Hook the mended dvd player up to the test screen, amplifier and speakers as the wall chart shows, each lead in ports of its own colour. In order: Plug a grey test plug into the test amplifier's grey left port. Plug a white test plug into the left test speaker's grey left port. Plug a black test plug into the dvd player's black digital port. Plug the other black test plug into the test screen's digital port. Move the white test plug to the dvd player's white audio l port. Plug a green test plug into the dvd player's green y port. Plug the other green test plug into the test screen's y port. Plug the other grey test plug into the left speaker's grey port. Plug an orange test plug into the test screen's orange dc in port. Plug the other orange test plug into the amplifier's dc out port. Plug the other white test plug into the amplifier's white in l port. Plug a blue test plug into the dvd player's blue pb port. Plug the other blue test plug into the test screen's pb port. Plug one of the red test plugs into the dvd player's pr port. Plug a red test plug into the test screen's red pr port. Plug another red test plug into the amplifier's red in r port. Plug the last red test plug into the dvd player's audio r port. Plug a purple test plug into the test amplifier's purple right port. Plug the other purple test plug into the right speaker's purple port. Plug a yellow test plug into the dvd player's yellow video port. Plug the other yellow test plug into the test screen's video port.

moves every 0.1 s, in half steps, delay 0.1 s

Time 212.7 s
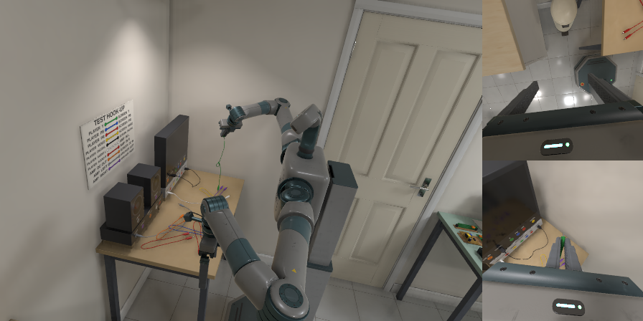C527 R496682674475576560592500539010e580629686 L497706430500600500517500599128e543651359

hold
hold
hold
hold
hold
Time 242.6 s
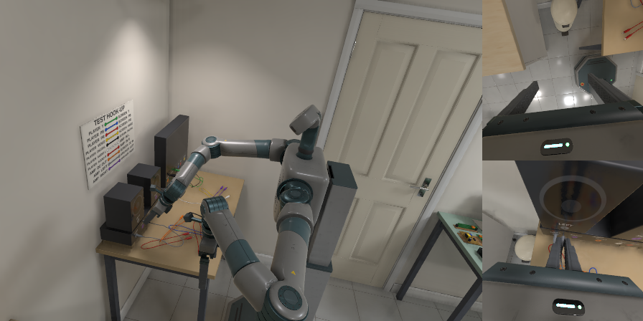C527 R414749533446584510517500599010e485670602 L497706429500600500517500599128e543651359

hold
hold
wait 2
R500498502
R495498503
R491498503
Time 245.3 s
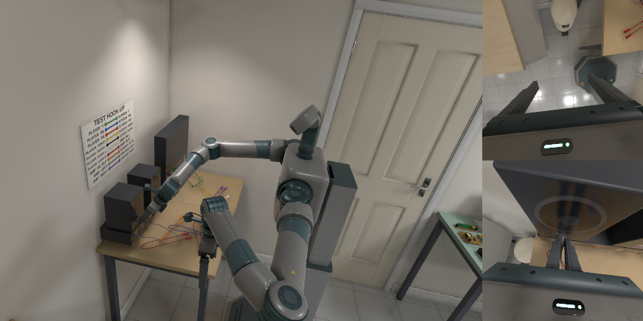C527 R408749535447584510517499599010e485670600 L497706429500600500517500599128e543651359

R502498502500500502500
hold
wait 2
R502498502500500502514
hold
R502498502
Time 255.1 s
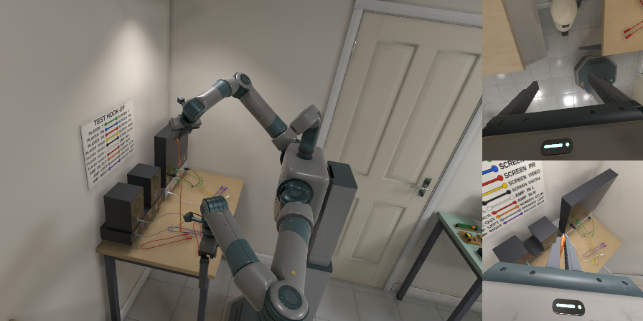C527 R441649572466576555585500553010e510585606 L497706429500600500517500599128e543651359

hold
hold
hold
hold
hold
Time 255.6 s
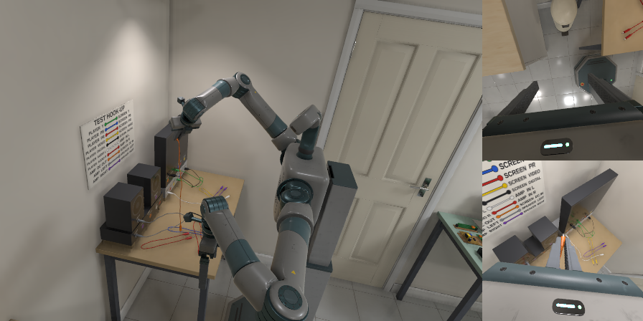C527 R441649572466576555585500553010e510585606 L497706429500600500517500599128e543651359

hold
hold
hold
hold
hold
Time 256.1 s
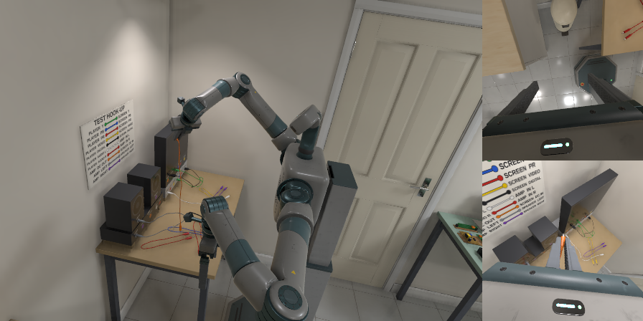C527 R441649572466576555585500553010e510585606 L497706429500600500517500599128e543651359

hold
hold
hold
hold
hold
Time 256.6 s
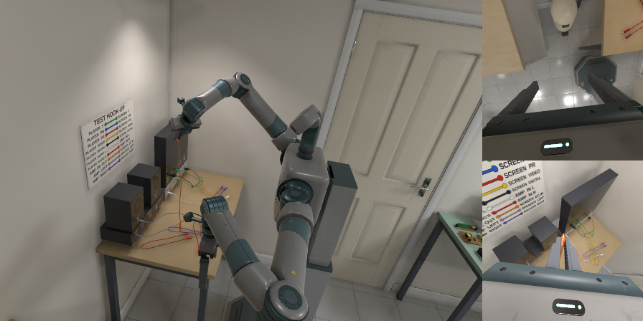C527 R441649572466576555585500553010e510585606 L497706429500600500517500599128e543651359

hold
hold
hold
hold
hold
hold
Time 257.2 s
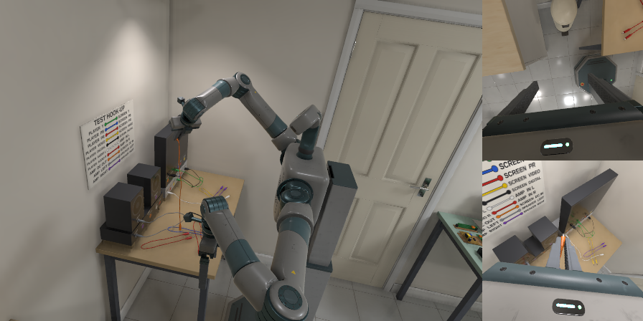C527 R441649572466576555585500553010e510585606 L497706429500600500517500599128e543651359

hold
hold
hold
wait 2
R511484508502498502500
R520464514504496503500
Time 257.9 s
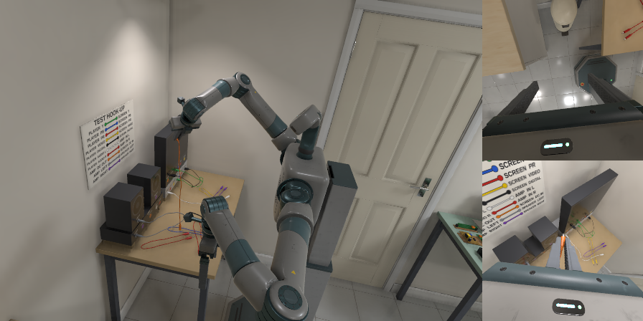C527 R441649572466576555585500553010e510585607 L497706429500600500517500599128e543651359

R538428525507492505500e548454515
R553400534511490508500e579428514
R567394544513488508500e593426526
R575408550511486508500e592442544
R578438552508486503500
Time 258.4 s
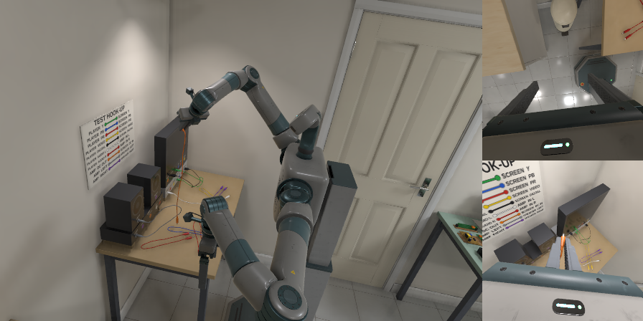C527 R450633578458571557581501559010e526572613 L497706429500600500517500599128e543651359

R576464554504484501500
R574486554500486498500
R576500552498486498500
R579508550498486498500
R580520551496484497500
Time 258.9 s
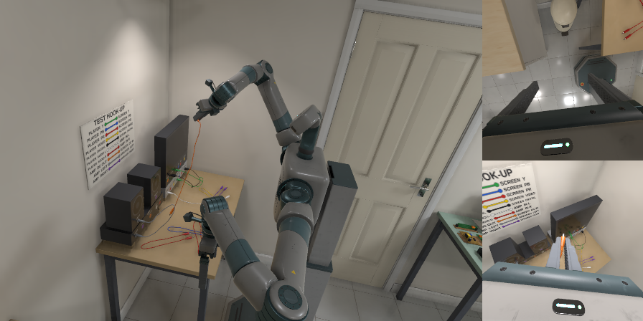C527 R465628589451569553574500568010e540571629 L497706429500600500517500599128e543652359

R582546555495484495500e559530592
R583576557492484490500e554544599
R577610558492484488500e538560598
R564634552490486488500e510580595
R537648541492490488500e476588577
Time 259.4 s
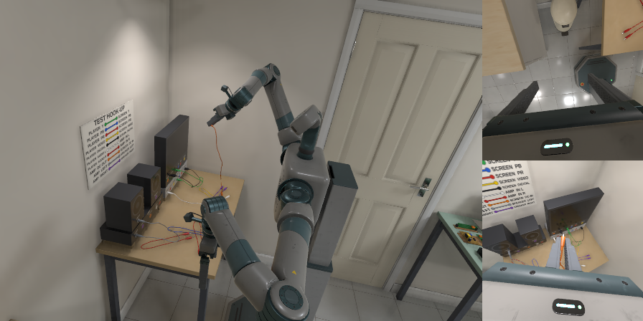C527 R481642600448573544565500576010e550581650 L497706429500600500517500599128e543652359

R511652530493494491500e454586555
R483648527495494493500e446586543
R463644526495490495500e448592540
R450638532495484495500e460600546
R441636536494480497500e469604547
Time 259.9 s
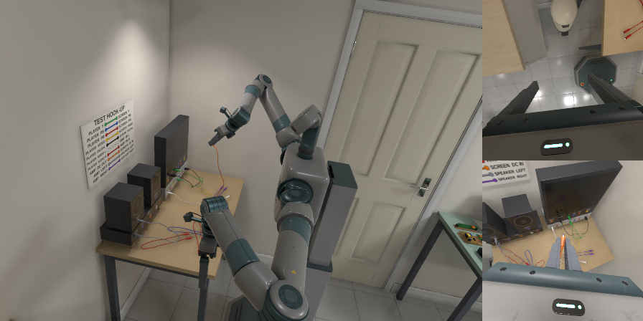C527 R479673607450578538560500580010e540599660 L497706429500600500517500599128e543652359

R434632541496478497500e479604549
R430630542496478497500e486602546
R425628544496476497500e491598539
R423626543497474495500e494598535
R421624543497472495500e498600534
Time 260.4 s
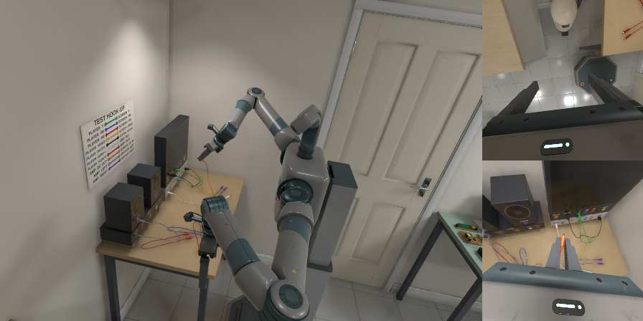C527 R465701615448581528547500588010e536620668 L497706429500600500517500599128e543651359

R417620542496470497500e500612533
R411616543498466498500e499602526
R407612545498464498500e492582513
R404608540498468500500e474564496
R407602532498474500500
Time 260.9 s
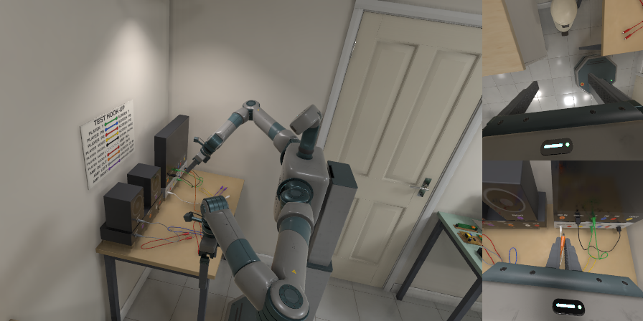C527 R447727623447584514526500597010e534639672 L497706429500600500517500599128e543652359

R419590524
R432576519500492502500
R447558513
R462540508
R477522504
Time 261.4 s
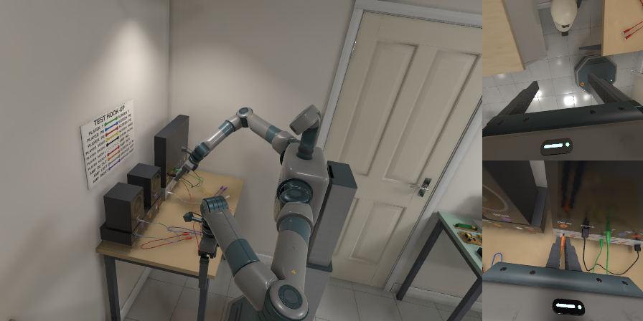C527 R432744627446584509517501598010e526648668 L497706429500600500517500599128e543652359

hold
hold
hold
hold
hold
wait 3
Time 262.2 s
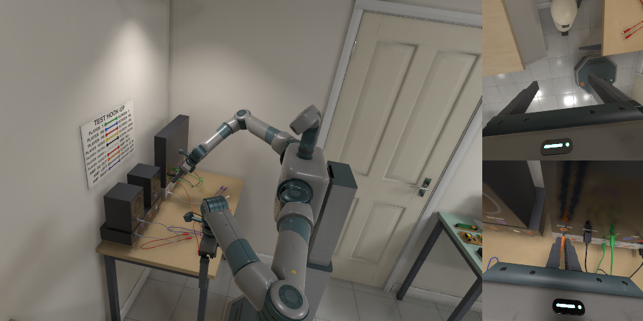C527 R429746628446584509517501599010e525649667 L497706429500600500517500599128e543652359

R498496502
R493496503e489492492
R489496502
R489498502
R489500502500498500500
R489500502
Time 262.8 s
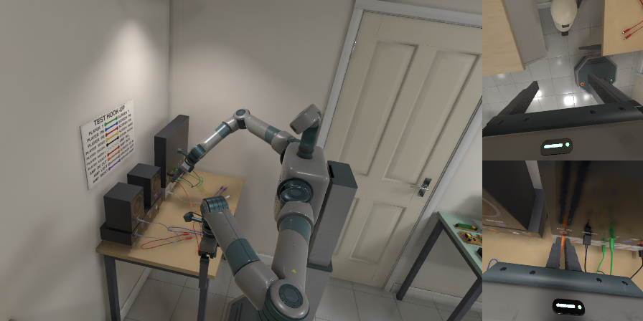C527 R427746628446584509517501599010e523648666 L497706429500600500517500599128e543651359

R489498504
R489498504
R487498504
R485498505
R483498505
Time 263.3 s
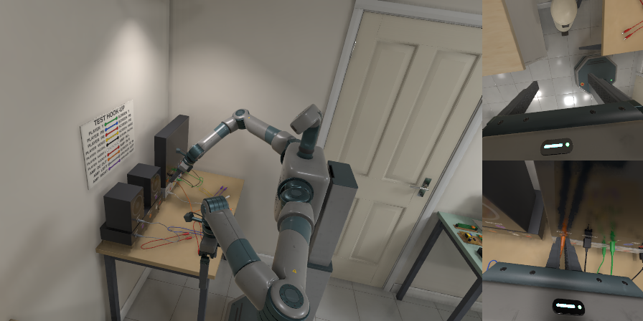C527 R425746628447584508516501599010e522648665 L497706429500600500517500599128e543651359

R481498507
R479498506
R481498507
R502498502500500502500
hold
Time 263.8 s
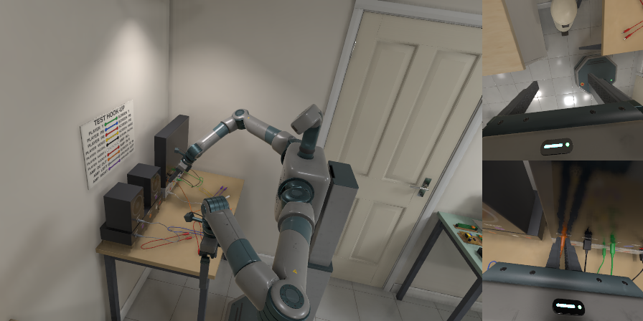C527 R424746628448585508516501599010e521648664 L497706429500600500517500599128e543651359

R502498502501500504500
hold
hold
hold
R500496502
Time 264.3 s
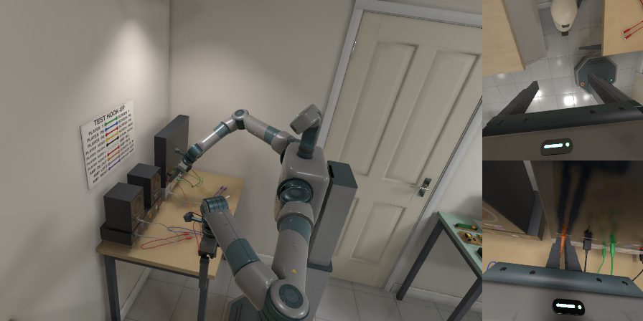C527 R424746628447584508516501599010e522648665 L497706429500600500517500599128e543651359

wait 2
R502496502502500502514
hold
R502498500
hold
R502498500
hold
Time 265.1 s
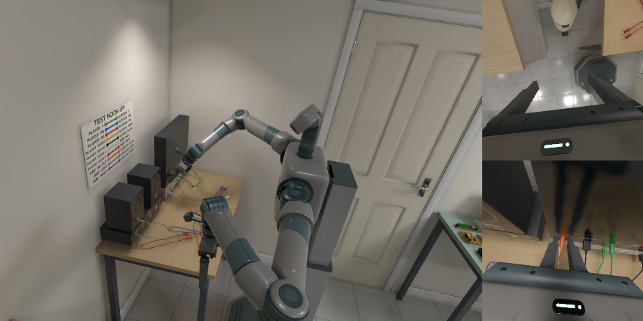C527 R424746628446584509516500599024e522648665 L497706429500600500517500599128e543651359

R506490499
R516476499
R535458496500496500500
R556438492500488500500e547460531
R571442488500470500500e569476545
R575464487500448500500e588492554
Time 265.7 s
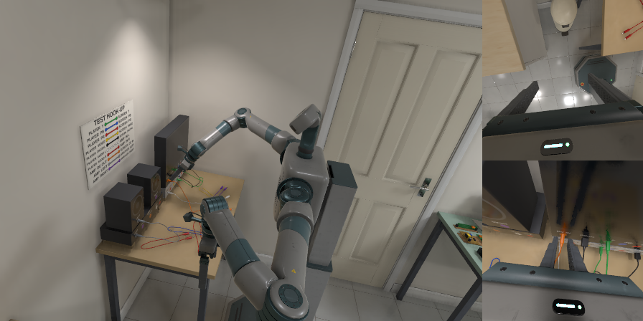C527 R430739627445583507512500599024e529644670 L497706429500600500517500599128e543651359

R571492488498432500500e581500547
R563510489498426500500
R557516490498426500500
R551518489500432500500
R544516490500436500500
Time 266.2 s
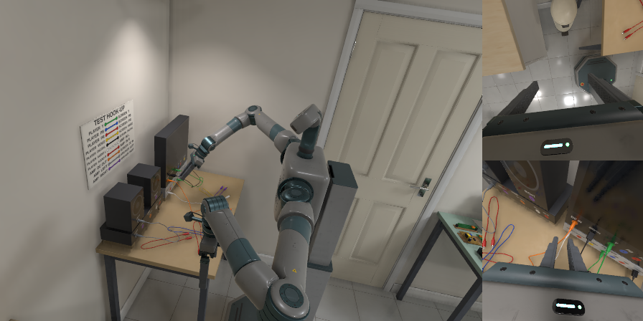C527 R444739625449584481465500594024e543643678 L497706430500600500517500599128e543651359

R542514491500440500500e530528515
R544514491500438502500e535554518
R548518490498434502500e531572518
R553518489498428502500e525572510 Le496500501
R557520488498422500500
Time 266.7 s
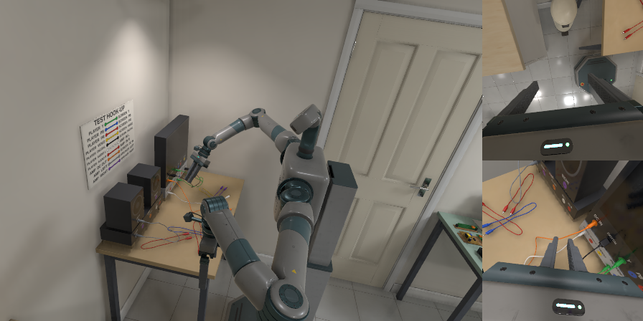C527 R453742623462584461428500569024e550652681 L497706429500600500517500599128e543651359

R561520486500416500500
R564522485500412502500
R564522485498410502500
R564524485498410500500
R565524487500410500500
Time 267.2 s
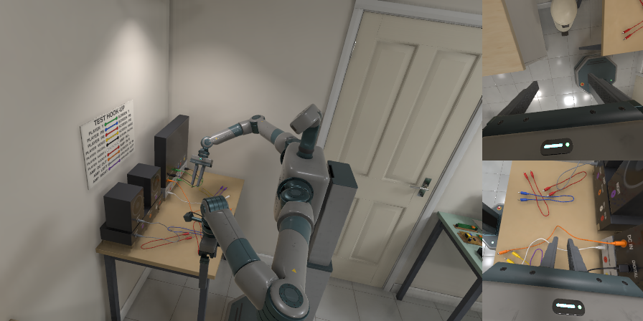C527 R465747621491584446401500516024e546661679 L497706429500600500517500599128e543651359

R565524487500412500500e442516472
R565524487500412500500
R565524487500412500500
R565524487500412500500
R565524487500412500500
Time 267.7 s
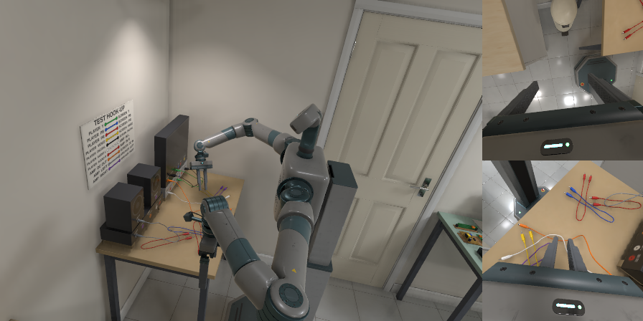C527 R478753618525583451411500453024e536664674 L497706429500600500517500599128e543651359

R563524489500412500500e441508463
R563524489500412498500
R563524489502412498500
R565524487502412500500
R565524489500412500500
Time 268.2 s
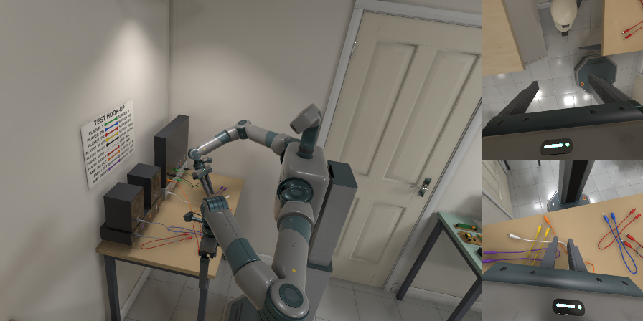C527 R491758616550583476457500410024e526666667 L497706429500600500517500599128e543651359

R563524489500414500500
R557528490500422500500e463510469
R548538492500434500500e465512469
R534546494500452500500
R521548498500472500500
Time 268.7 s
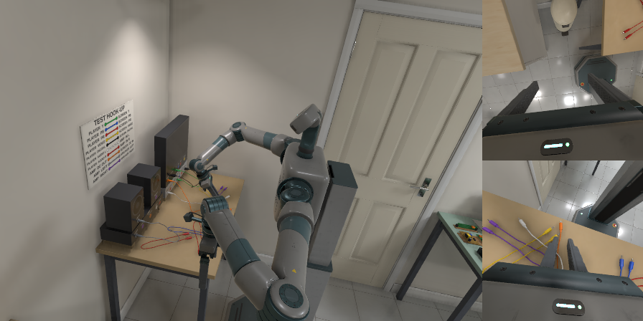C527 R503765614555584506512500401024e519668661 L497706429500600500517500599128e543651359

R510538500
R506524501
hold
hold
hold
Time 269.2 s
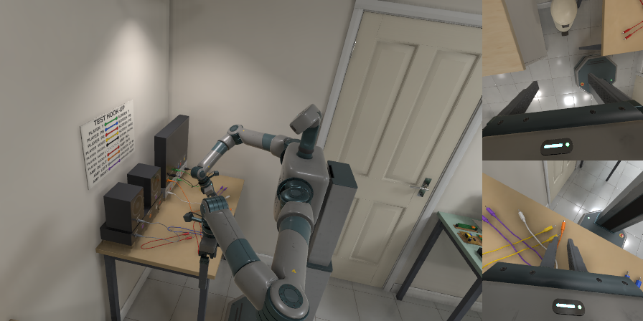C527 R505771614554583511521500402024e518671659 L497706429500600500517500599128e543651359

hold
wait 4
R516502503500502500500
R533506508500506500500
R553514513500510500500
R562518517500512500500
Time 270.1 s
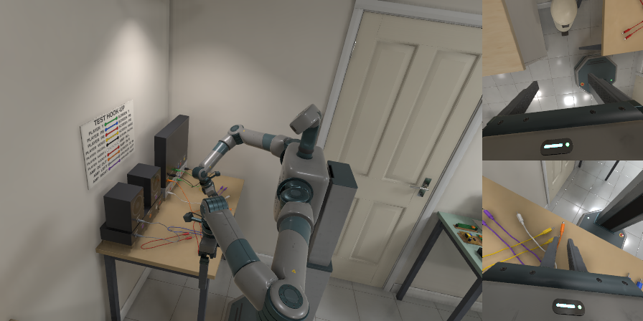C527 R509772614554583510518500402024e521672662 L497706429500600500517500599128e543651359

R562528515500510500500
R553534513500508500500
R537536509
R523532506
R512522502
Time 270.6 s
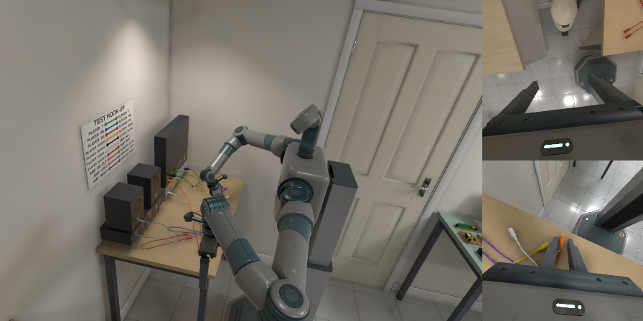C527 R518779617555583507513500401024e527675666 L497706429500600500517500599128e543651359

hold
hold
hold
hold
R500498500500500500476
hold
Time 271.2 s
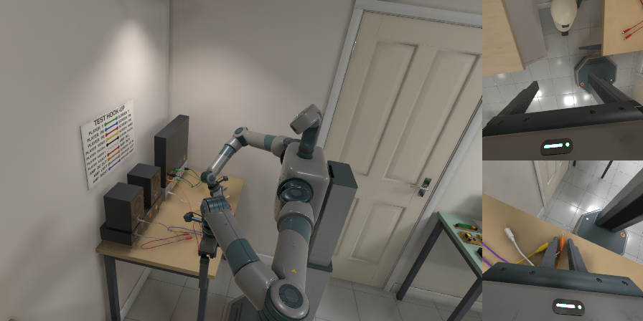C527 R519780617555583507513500401019e527676666 L497706429500600500517500599128e543651359

hold
hold
hold
hold
R502490500
R502472500
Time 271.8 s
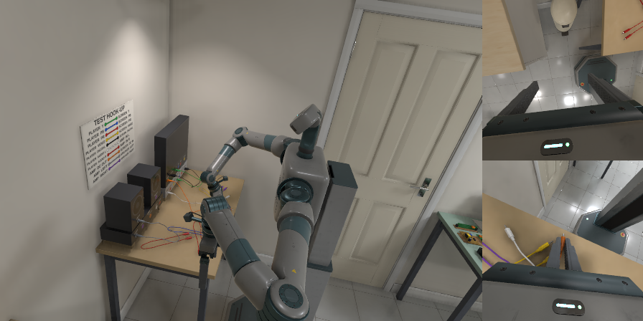C527 R519780617555583507513500401010e527676666 L497706429500600500517500599128e543651359

R498444498500506500500
R489418494500516500500e511454518
R472414485500534500500e507450516
R452434471498558500500
R434458462498576500500
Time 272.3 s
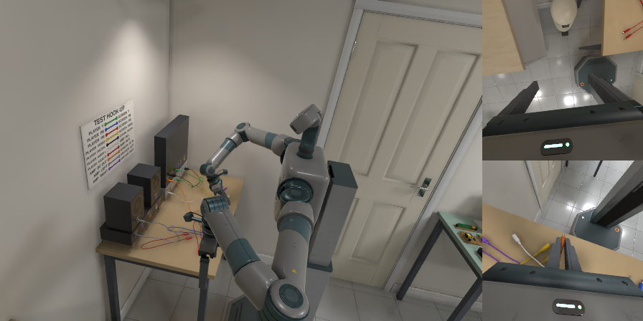C527 R515766614555584498496500400010e529668669 L497706429500600500517500599128e543651359

R424476456498586500500
R420484456500588500500
R421486454500590500500
R421484454500590500500e518500511
R421484454500590502500e522496514
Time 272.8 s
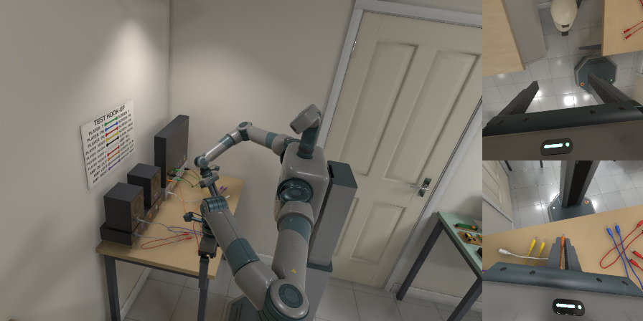C527 R496762604541583463433501426010e532669671 L497706429500600500517500599128e543651359

R420482456500590502500e522494514
R420480456498590502500e522494514
R420478456498590502500
R420476456498590502500
R420474456500588502500
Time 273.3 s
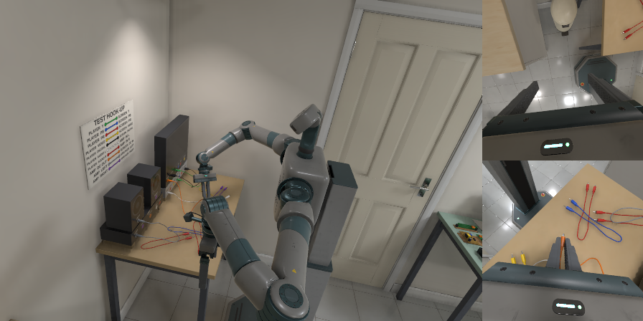C527 R481759595514584447403501476010e537667674 L497706429500600500517500599128e543651359

R422474456500588502500
R426476457500584502500e488464498
R436480460500576502500e477458492
R441480463500568502500e466462484
R447484466500562502500e467478482
